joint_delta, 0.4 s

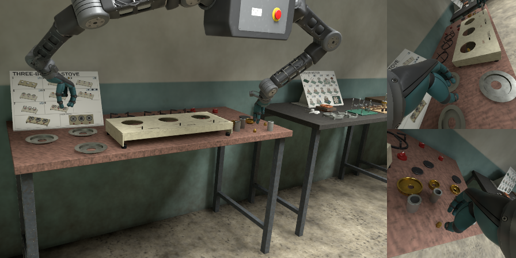R joints -30 68 -39 117 -19 -60 120, 239 -398 65, 0 1 -100, 79 -61 0, 27, tips 15 26 125, 24 68 125, 6 68 125, -10 41 66. L joints 44 70 -72 60 133 -60 -100, 464 537 177, -1 0 -100, -42 91 0, 27, tips 15 -26 125, 24 -68 125, 6 -68 125, -10 -40 66. Torso joints 588. Base. Camera -932 943 490, 76 -59 -27, -60 -80 6

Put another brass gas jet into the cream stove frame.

R517459485465479513474499t500500500i500500500m500500500r500500500 L500500500500499499499499t500500500i500500500m500500500r500500500 B500500500
